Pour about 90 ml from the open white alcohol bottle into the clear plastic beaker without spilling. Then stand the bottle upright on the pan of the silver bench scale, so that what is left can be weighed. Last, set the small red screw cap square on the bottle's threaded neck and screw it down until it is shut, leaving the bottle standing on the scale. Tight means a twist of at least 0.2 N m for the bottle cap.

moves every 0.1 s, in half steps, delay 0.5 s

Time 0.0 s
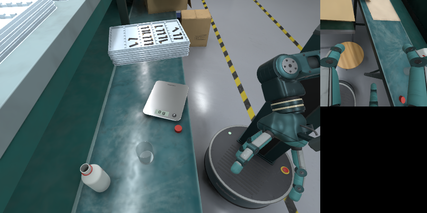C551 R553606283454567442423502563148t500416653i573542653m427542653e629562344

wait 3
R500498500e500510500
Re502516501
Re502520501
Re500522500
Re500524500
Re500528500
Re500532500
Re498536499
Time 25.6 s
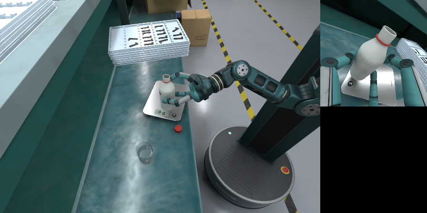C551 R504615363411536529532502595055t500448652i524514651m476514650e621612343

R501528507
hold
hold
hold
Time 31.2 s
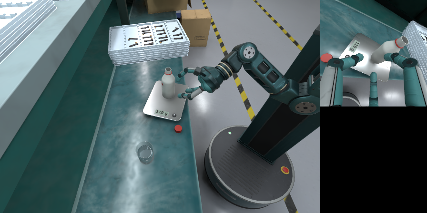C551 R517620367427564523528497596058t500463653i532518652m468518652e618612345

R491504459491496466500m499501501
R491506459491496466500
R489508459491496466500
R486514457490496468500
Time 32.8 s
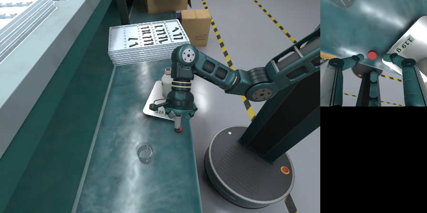C551 R511632338501600500517500598054t500465652i530517653m469518653e575598348

R502536496t500504499i493496498m506496498
R500532496t500501500i499499500m501500500
R501518498t500502500i496498499m504498499
Rt500500501i502501501m498501501
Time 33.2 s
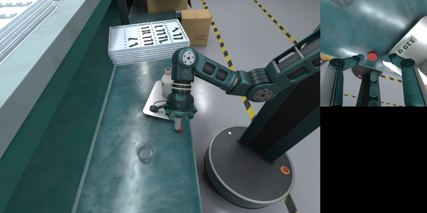C551 R511635338500600500517500598048t500467652i528516653m472516653e576598348

R500500500
hold
Rt500503500i498499500m502499500
Rt500505500i496498500m504498500
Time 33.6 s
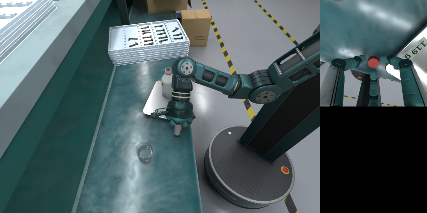C551 R511642337500600500517500598039t500470652i523513652m477513652e578600347

Rt500505500i496497500
Rt500505500i496498500m504498500
Rt500505500i496497500m504498500
Rt500505500i496497500m504498500
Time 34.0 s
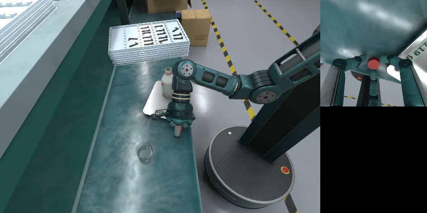C551 R511643337500600500517500598041t500470653i524514652m475514652e578600347

Rt500505500i496497500m504498500
Rt500504498i495497497m505497497
Rt500512494i485491491m515491492
Rt500519489i476486484m524486484
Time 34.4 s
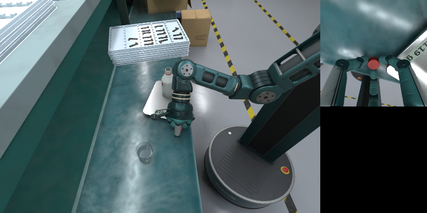C551 R511643337500600500517500598031t500476653i520512652m479512652e578600347

Rt500521489i474485484m526485484
Ri475486484
hold
hold
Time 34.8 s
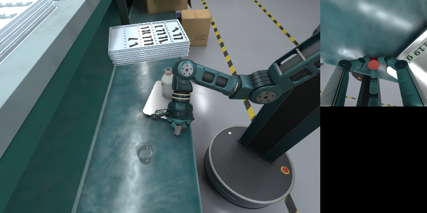C551 R511643337500600500517500598026t500479653i518511653m481511653e578600347

R500496500
R500488500e498488499
R500478500e498476499
R500468500e500464500
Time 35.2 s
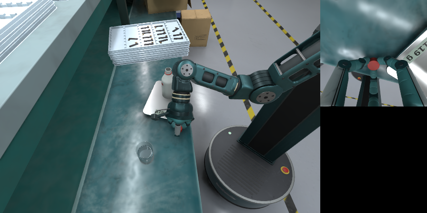C551 R511643337500600500517500598023t500481652i517510651m482510652e578600347

R500458500e498458499
R500448500e498456499
R500448500e498458499
R500456500e498460499
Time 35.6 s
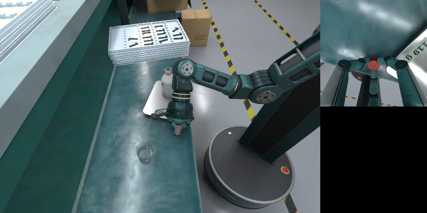C551 R511642337500600500517500598023t500481652i517510651m482510652e578599347

R500460500e498460499
R500460500e500460500
R500462500e500460500
R500460500e500460500
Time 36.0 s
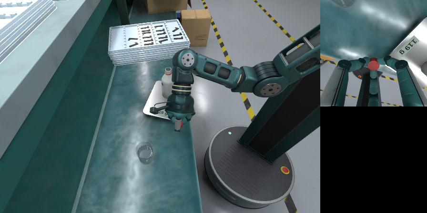C551 R511633337500600500517500598023t500481652i517510651m482510652e578590347

R501462498e500460500
R501462498e500460500
R502462501e500460500
R502458501e500458500
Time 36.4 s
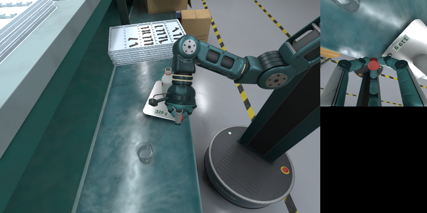C551 R511623337500600500517500599023t500481652i517510651m482510652e578582347

R500458500e500456500
R500458500e498456499
R500456500e498458499
R500458500e498460499
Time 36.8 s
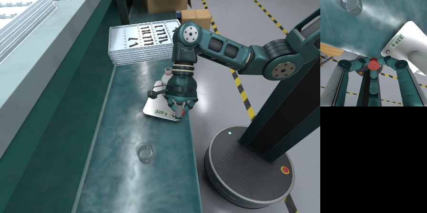C551 R511615337500600500517500598023t500481652i517510651m482510652e578573347

R500468500e500462500
R500480500i477488486m526485483e503468499
hold
Ri477488486
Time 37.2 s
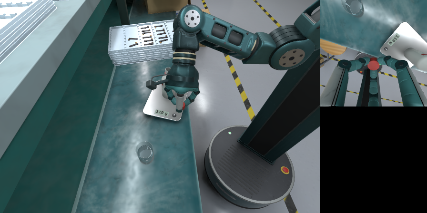C551 R511605337500600500517500598023t500481652i517510651m482510652e578563347

Rt500518490i477488486m527484482
Ri477489486
Ri477489486
Ri477489486
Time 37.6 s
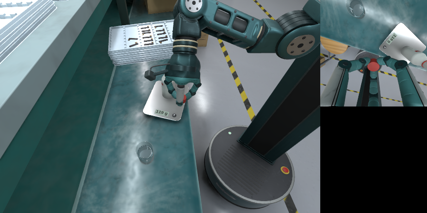C551 R511598337500600500517500598022t500482651i516509651m481511653e578555347

Rt500517491i477489486
Ri477489486
Ri477490486
R499500502i476490486
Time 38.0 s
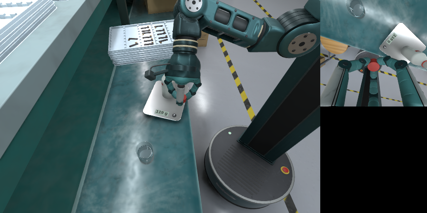C551 R511598337500600500517500598022t500482651i516509651m481511653e578555347

R495498522i476490486
R491496546t499517491i476490486
R488494575500494500500t499517491i476490486m528484481
R483492597500486500500t499517491i476491486
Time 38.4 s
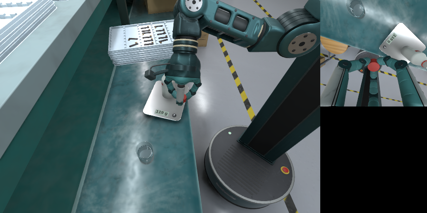C551 R511598337500600500517500598022t500482651i516509651m481511653e578555347

R479492606500476500500t499517491i476491486
R479492606501468498500t499517491i476491486
R479494606503466499500t499517491i476491487
R481498603502468501500t499517492i476491487
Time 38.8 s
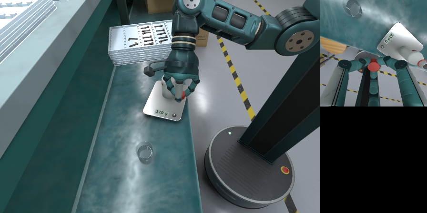C551 R510598342500600500517500598022t500482651i516509651m481511653e577554349

R486510579500476500500t499517492i476492487
R492520549500486500500t499517492i476492487
R497516523502492501500t499517491i476492487m528484481
Rt499517491i476492487
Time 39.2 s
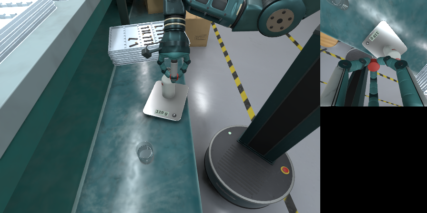C551 R506597364500600500500500600022t500482651i516509651m481511652e568545361

R501502498500500500500t499517491i476492487
Rt499517491i476492487
Rt499517491i476492487
R500500500499500502500t499517491i476492487
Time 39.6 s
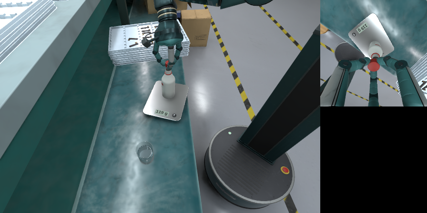C551 R503599381500600500482500598022t500482651i516509651m481511652e559532371

R501502498494500510500t499517491i476493487
R503504499487500521500t499517491i476493487m529484480
R508506501483500525500t499516491i476493487
R511506505482500527500t499516492i476493488
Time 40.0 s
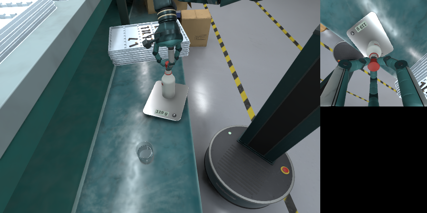C551 R503599382500600500481500598022t500482651i516509651m481511652e558530372

R508506506483500525500t499511495i482497493m523487486
R507506505484500522500t499510496i484498494m522488487
R503506503490500513500t499510495i483498493m522487486
R500504500496500505500t499510495i483498493m525486484
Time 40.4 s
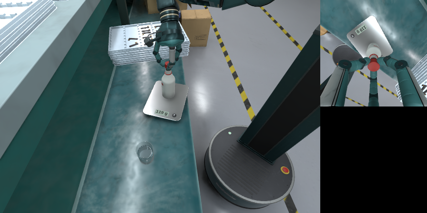C551 R503600382492600495481503598022t500482651i516509651m481511652e562535373

R497502497t499511495i483498493
R493500495t499511495i483498492
R493500495501500498500t499511495i483498492
R493500495503500497500t499510496i483498493
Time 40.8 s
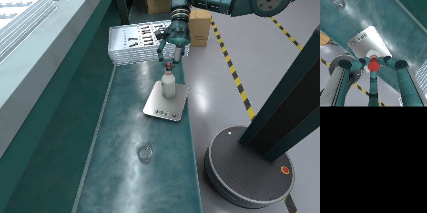C551 R504601383474595482479512597023t500482651i516509652m481511652e571542375

R493500495509500489500t499510495i483498493
R493502495512500481500t499511495i483498493m524486485
R493504495516500478500t499511495i483498493
R493504495516500477500t499511495i483498493m522487486
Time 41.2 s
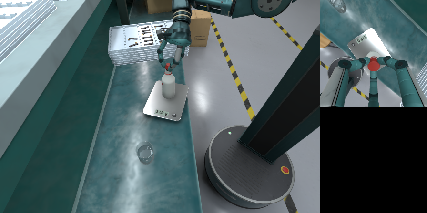C551 R503602382472594481479514597023t500481651i516510652m481511652e571542375

R493506495517500475500t499510495i483498493
R495506496516500477500t499510495i483498493m523487485
R498508499511500485500t499510496i483498494
R502510501t499510496i483498494
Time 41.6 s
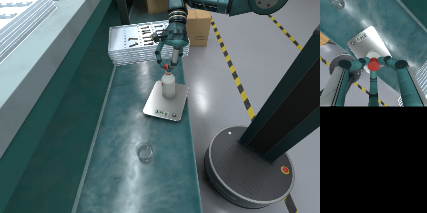C551 R502602381479597486480510597023t500481652i517510651m481511652e567539374

R504510502t499511495i482498492m523487486
Rt499514493i479496490m524486485
Rt499516492i476494488m526485483
Rt499517492i475494488m528484483
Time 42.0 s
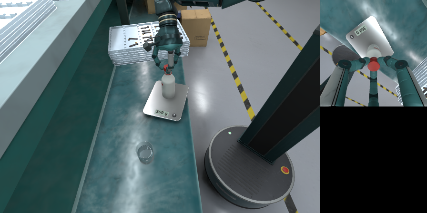C551 R502603381497600499481501598023t500481651i516510651m481511651e558530372

Rt499517492i476494488
R503504499t499517492i476494488
R503496499t499516492i476494488
R502494501t499516492i476494488m528484482
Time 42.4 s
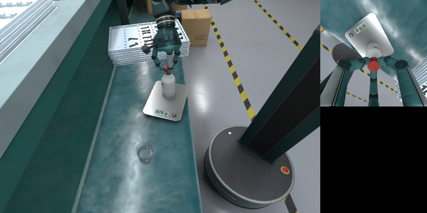C551 R502603381500600501481499598023t500481651i516510651m482511651e556527372

R500492500t499515493i477495489m527485483
R502494501t499510496i483499493m521488488
R503498503t499510496i483499493
Rt499510495i483499493m524486485
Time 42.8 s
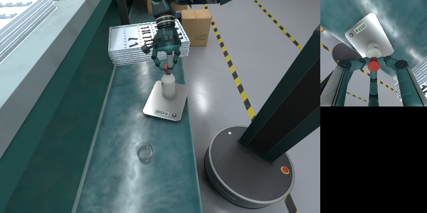C551 R502603381500600501481499598023t500482651i516509651m481511651e556528372

Rt499510495i483499493m526485484
R500500500t499510495i483499493
Rt499510496i483499494m525486485
Rt499511495i483499493m524487485
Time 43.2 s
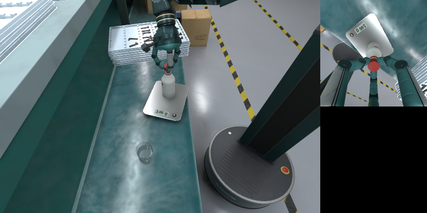C551 R502602381500600500481500598023t500481652i516509651m481511651e557529372

R505500504493500506500t499511495i483499493
R511498509485500515500t499511495i483499493m525486485
R513500510483500521500t499511495i483499493m524486485
R511502509481500525500t499511495i483499493
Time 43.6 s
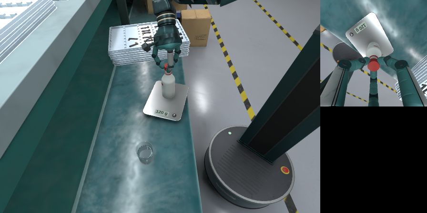C551 R502602381500600500481500598023t500481652i517510652m482511651e557529372

R507504505482500523500t499511495i483499493
R506504502483500519500t499511495i483499493
R502504501489500511500t499511495i483499493
Rt499511496i482499493
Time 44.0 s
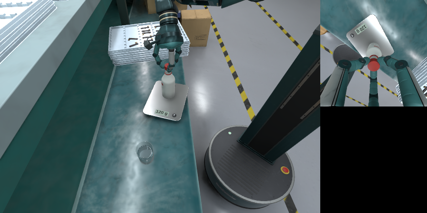C551 R503602382494600495481504598023t500481652i517510652m482511651e561533373

R496500498t499511496i482499493
R495500496t499511496i482499493
R495500496t499511495i482499493
R495500496503500499500t499511495i482499493m524487486
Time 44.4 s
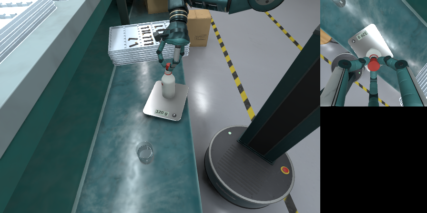C551 R504602383478596482479514597023t500481652i517510652m482511651e568539376

R495500496t499511495i482499493
Rt499511495i482499493
Rt499511495i482499493
Rt499511495i482499493
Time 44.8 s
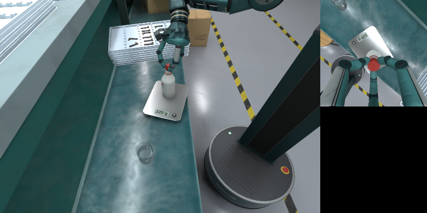C551 R504603383477595480479515597023t500481652i517510652m482511651e568539377

Rt499511495i482499493
R500500500505500493500t499511495i482499493
R497502497513500486500t499511495i482499493
R493502495517500481500t499511495i482499493
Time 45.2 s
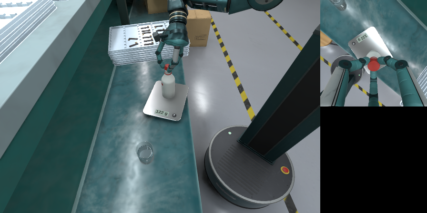C551 R503603382477596481479514597023t500481652i517510652m482511651e567538376

R495502496517500479500t499511495i482499493
R495502496515500480500t499511495i482499493
R497504497514500482500t499511495i482499493
R499506497512500488500t499511495i482499493
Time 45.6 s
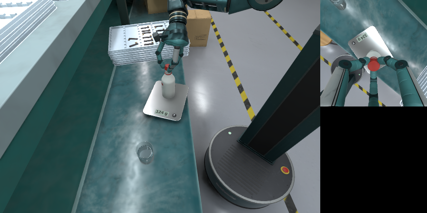C551 R503603382479596482480513597023t500481652i517510652m482511651e567538376

R500506500508500492500t499511495i482499493
R500504500t499511495i482499493
R500504500t499511495i482499493
Rt499511494i482499492
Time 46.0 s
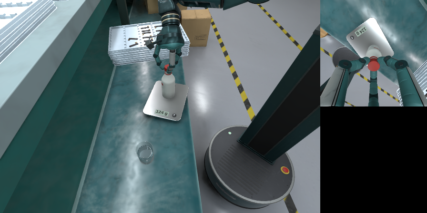C551 R502604382494600494481504598023t500481652i517510652m482511651e560531374

Rt499511495i482499493
Rt499511495i482499493
Rt499511495i483499493
Rt499511495i482499493m526486484
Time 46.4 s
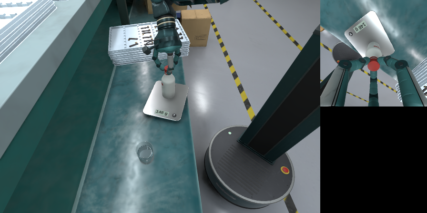C551 R502605382501600500481500598023t500481652i517510652m482511651e556526373

R500504500t499511495i482498493
R500510500t499511495i482498492
R503516499t499514493i479497490m527485482
R505516498t499516492i476495488m528484481
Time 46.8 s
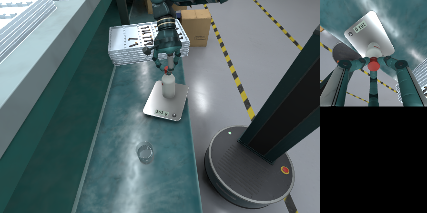C551 R502605382500600500481500598023t500481652i517510652m481511651e555526373

Rt499518491i474494487
Rt499517491i475494487
Rt499517491i475494487
Rt499517492i475495488
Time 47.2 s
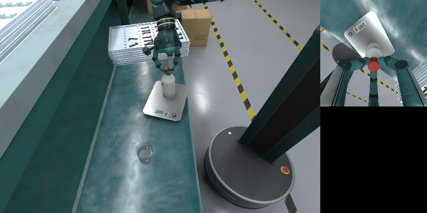C551 R502605382500600500481500598023t500481652i516510651m481511651e554523374

R503514499500504500500t499517492i475495488
R511524494498534495500t499517492i475495488
R505514498499570497500t498517492i475495488m529484482
R503510499502590501500t500519490i475486484m527484484
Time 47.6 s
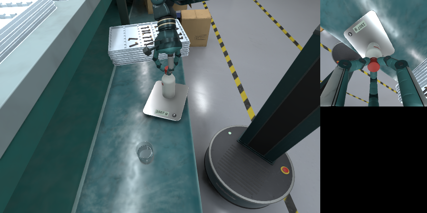C551 R502606382500600500481500598022t500482651i516509651m481511651e554522374

R502514496502596501500
R503516497500596500500
R503516497498596499500
R504516495499596497500
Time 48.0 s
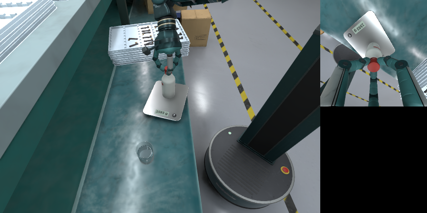C551 R502606382500600500491500600022t500482651i516509651m481511651e557528373

R504516495501596498500
R502518494500596500500
R502518494500596500500
R502516494500582500500
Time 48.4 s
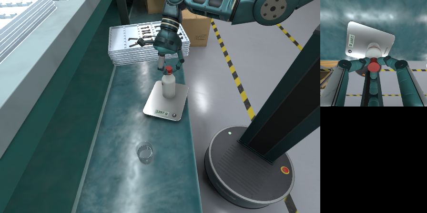C551 R502606382500600501557500582022t500482651i516509651m481511651e571546367

R502516496500546500500
hold
R502516496
hold
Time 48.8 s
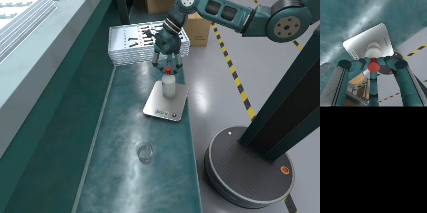C551 R502606382500600500597500525022t500482651i516509651m481511651e580553361

R502512494t500512495i484491492m518490491
R502504494t500502499i497498499m503498499
R502496496t500499500i501500500m499500500
R499496497t500499500i501501500
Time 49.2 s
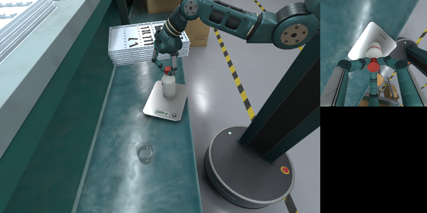C551 R502606382499600500599501487022t500482651i516509650m481511651e582555357

R499496497t500498500i501501500m499500500
Rt500498500i502501500m499501500
R502498501500486500500t500497499i502501499m498501499
R502500501500450500500
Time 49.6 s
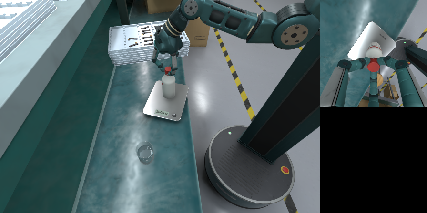C551 R503606382500600500599501487023t500481651i516509651m480511652e582556357

R500500500500422500500t500499500m500500499
R499500502500412500500m501499500
R499500502498410499500
R499500502498408499500
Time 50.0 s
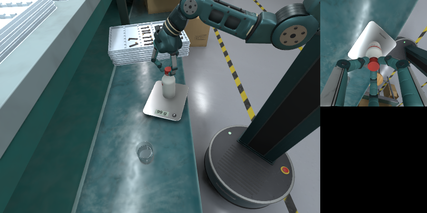C551 R502605382500600500599500487028t500479652i518511651m478513652e582556357

R500500500500408500500
R500500500500410500500
R497498501500410500500
R497498501499410502500
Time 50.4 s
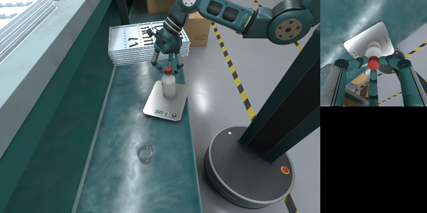C551 R503605382500600500593500537032t500477651i520511650m478513651e579553361

R500500500497424501500t500499500i501501501m499500500
R501500498498460499500
R501498498500488500500
Rt500499500
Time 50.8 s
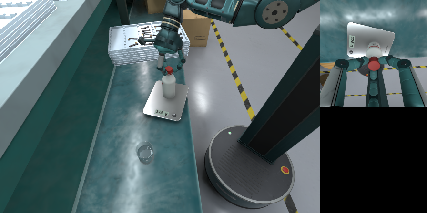C551 R503605382501600500549499587031t500477651i520512650m478512651e570545368

hold
Rt500502501i498499501m502499501
hold
Rt500503501i497499501m503499501
